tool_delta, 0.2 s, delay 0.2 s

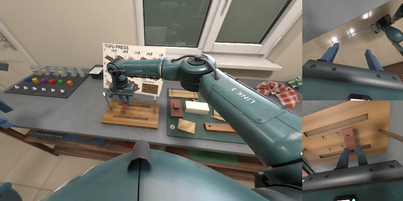R -140 412 381, 0 100 -1, -99 0 14, 23. L -452 261 184, 0 100 -1, 73 -1 -68, 76. Base. Camera 482, 0 72 69, 100 0 0

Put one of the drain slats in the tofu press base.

R498504506500499498477 L500500500
